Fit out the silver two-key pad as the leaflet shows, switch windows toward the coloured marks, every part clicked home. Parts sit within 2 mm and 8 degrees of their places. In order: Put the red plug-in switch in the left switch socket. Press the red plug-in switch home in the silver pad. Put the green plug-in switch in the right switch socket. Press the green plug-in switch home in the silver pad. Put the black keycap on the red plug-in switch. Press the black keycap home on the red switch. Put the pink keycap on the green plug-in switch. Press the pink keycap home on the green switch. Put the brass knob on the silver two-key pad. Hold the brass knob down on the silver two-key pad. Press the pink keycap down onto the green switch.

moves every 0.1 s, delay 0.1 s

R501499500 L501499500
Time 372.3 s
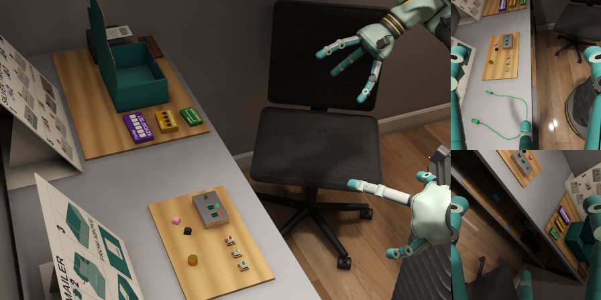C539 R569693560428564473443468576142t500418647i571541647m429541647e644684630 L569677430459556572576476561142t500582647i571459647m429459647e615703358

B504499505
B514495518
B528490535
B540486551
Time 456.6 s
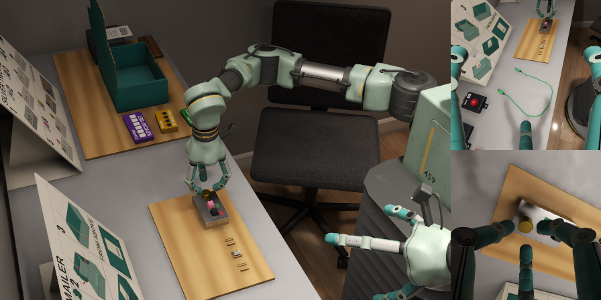C539 R488743516500600500527500404033t500475646i521512646m479512647e525695575 L555677406440556557555476580142t500582647i571459647m429459647e621703351

hold
hold
R502504501
R502509501
R501513501
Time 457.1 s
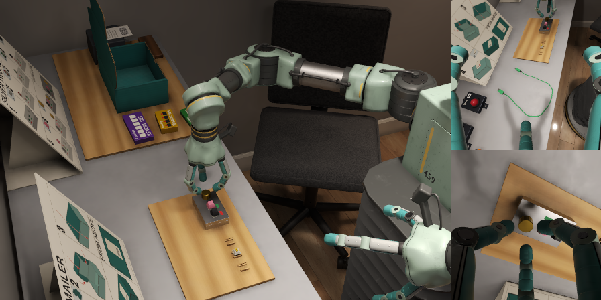C539 R488743516500600500528500404034t500475646i521512646m479513647e525696575 L555677406440556557555476580142t500582647i571459647m429459647e621703351

R501513500
R501511500
R501508500
R501504500
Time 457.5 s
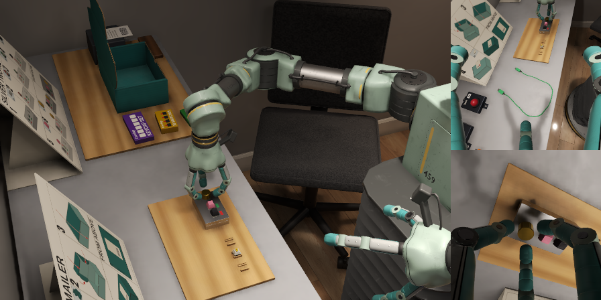C539 R488748516500600500527500404034t500475646i521512646m479513647e525698575 L554677406440556557555476580142t500582647i571459647m429459647e621703351

hold
hold
hold
Rt500504500i497498500m504498500
Ri496498500m504497500
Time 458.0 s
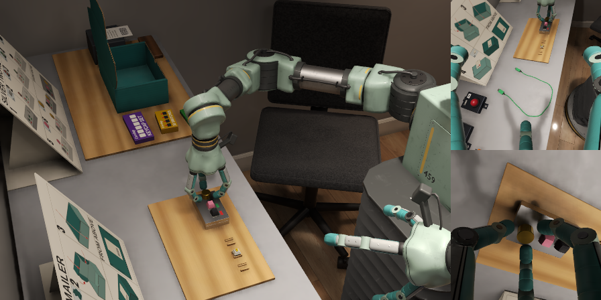C539 R488749516500600500527500404033t500475646i521512646m479513647e525699575 L555677406440556557555476580142t500582647i571459647m429459647e621703351

Rt500505500i496497500m504497500
Rt500505500i496497500m504497500
Rt500505500i496497500m505498500
Rt500505500i496498500m505498500
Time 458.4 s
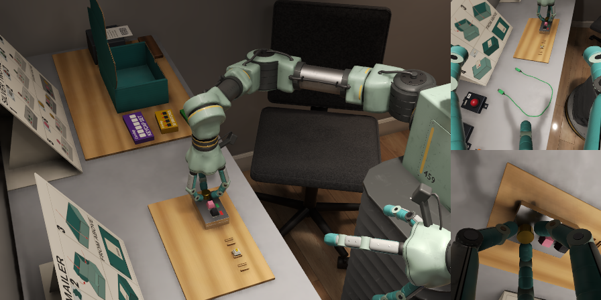C539 R488749515500600500527500404022t500481647i517509647m484509647e525699575 L555677406440556557555476580142t500582647i571459647m429459647e621703351

Rt500499500i495498500m505497500
Rt500502499i497499499m503498499
Rt500506497i493496496m507496496
Rt500508497i492495495m509495495
hold
R501498501
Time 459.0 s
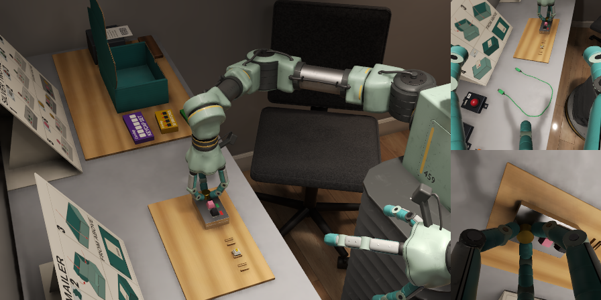C539 R488749516500600500528500404017t500483647i514508646m486508647e525699575 L554677406440556557555476580142t500582647i571459647m429459647e621703351

R501497501
R501496501m508495495
R501495500
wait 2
R501495500
R501494500
R501493500
R501493501
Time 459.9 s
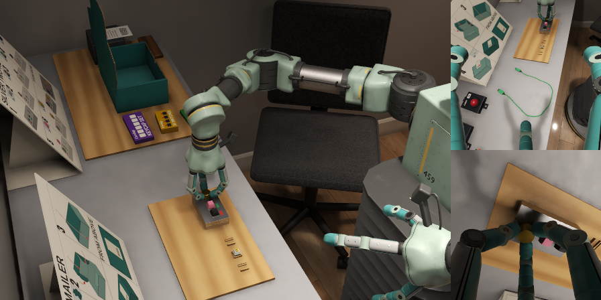C539 R488749515500600500528500404017t500483647i515508647m486509647e525698575 L554677406440556557555476580142t500582647i571459647m429459647e621703351

R501494501
hold
hold
R501497501
R501499500
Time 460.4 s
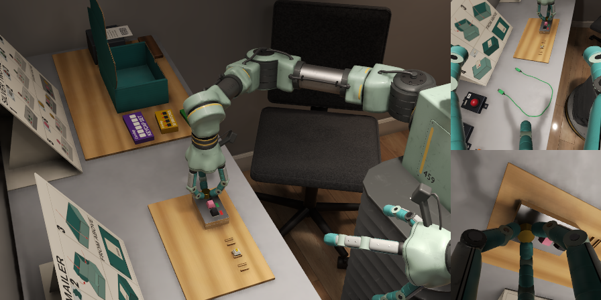C539 R488748516500600500528500404017t500483647i515508647m486509647e525698575 L554677406440556557555476580142t500582647i571459647m429459647e621703351

R501500500
R501501500m507493495
R501500500
R501500500
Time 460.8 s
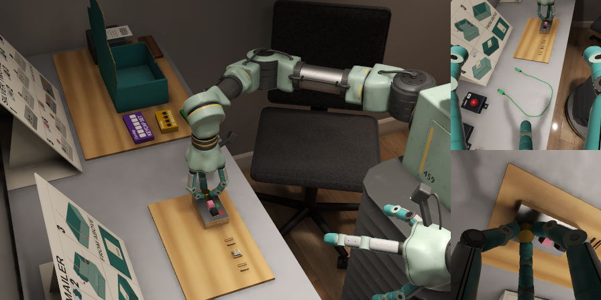C539 R488749516500600500527500404017t500483647i515508646m486508646e525699575 L554677406440556557555476580142t500582647i571459647m429459647e621703351

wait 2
Rt500506497i493497496m506496497
Rt500505498i494498497m504496498
hold
Rt500504498i495499498m503497498
Rt500501499i498499499m501499499
Rt500499500i501500500m499500500
Rt500498500i502501500m498501500
Rt500497500i503502500m497502500
Rt500496500i504502500m496502500
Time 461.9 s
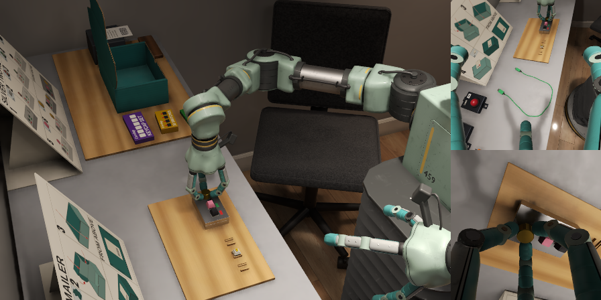C539 R488749516500600500528500404022t500480647i517509646m484509646e525699575 L555677406440556557555476580142t500582647i571459647m429459647e621703351

Rt500496500i503502500m496502500
R502499500i502502500m497502500
hold
R501497500
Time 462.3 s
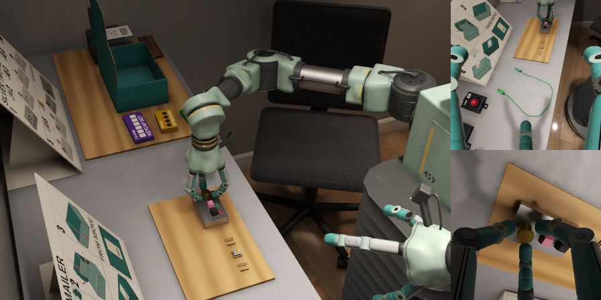C539 R488749515500600500527500404030t500476647i520511646m480511646e525699575 L555677406440556557555476580142t500582647i571459647m429459647e621703351

R501495501
R501491501
R501488500
R500487500
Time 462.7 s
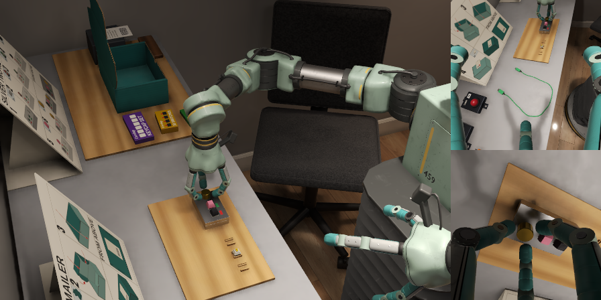C539 R488747516500600500527500404031t500476647i520511646m480512646e525698575 L555677406440556557555476580142t500582647i571459647m429459647e621703351

R500489500
R501493500
R501496500
hold
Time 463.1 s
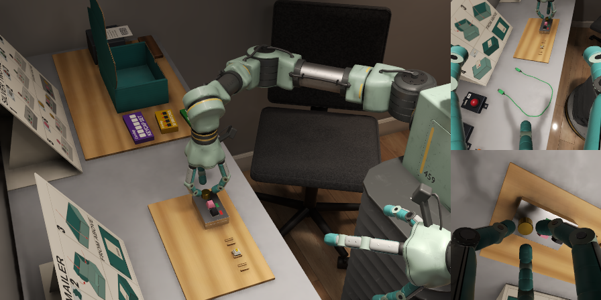C539 R488744515500600500527500404031t500476647i520511646m480512646e525696575 L555677406440556557555476580142t500582647i571459647m429459647e621703351

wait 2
Rt500505500i496498500m504498500
hold
R501499501t500505500
Rt500505500i496498500m504498500
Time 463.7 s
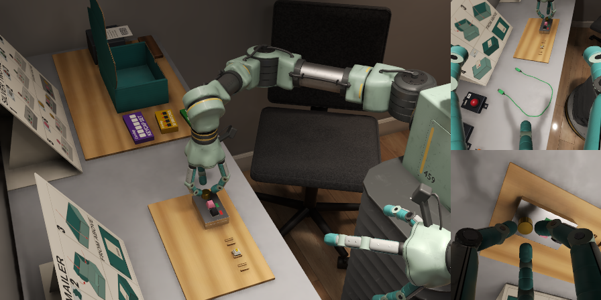C539 R488744515500600500527500404024t500481647i517510646m483510646e525696575 L555677406440556557555476580142t500582647i571459647m429459647e621703351

Rt500505500i496498500m504498500
Rt500505500i496498500m504498500
R501499500t500505500i496498500m504498500
Rt500505500i496498500m504498500
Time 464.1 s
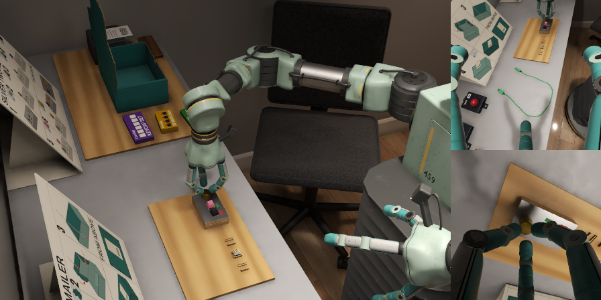C539 R488744516500600500527500404014t500486647i513507646m487508646e525696575 L555677406440556557555476580142t500582647i571459647m429459647e621703351

Rt500505500i496498500m504497500
Rt500505500i496498500m504497500
Rt500505500i496498500m504497500
Rt500504500i496497500m505498500
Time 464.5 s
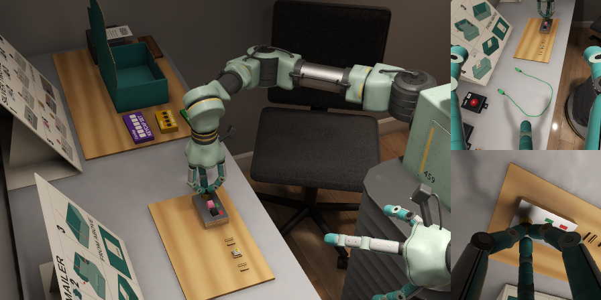C539 R488745516500600500527500404003t500493647i509505647m491505647e525696575 L555677406440556557555476580142t500582647i571459647m429459647e621703351

Ri496497500m505497500
R501499501t500504498i497498498m504498498
R501500501t500506497i494496496m506496496
hold
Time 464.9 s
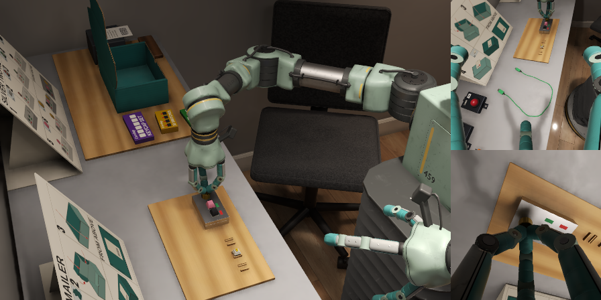C539 R488745516500600500527500404000t500494647i507505647m493505647e525696575 L555677406440556557555476580142t500582647i571459647m429459647e621703351

Ri494496497
R501500501
hold
hold
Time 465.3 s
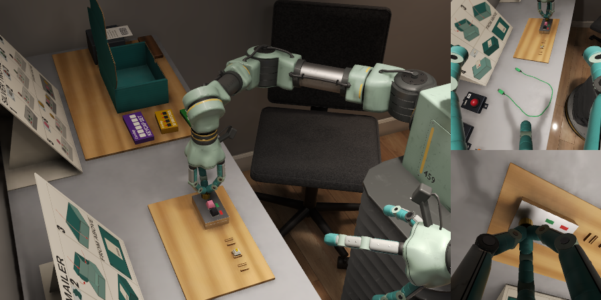C539 R488745516500600500527500404000t500494647i507504647m493504647e525696575 L555677406440556557555476580142t500582647i571459647m429459647e621703351

R501501501
R501503500i495497497m505497497
R501506500t500505497
R501507500
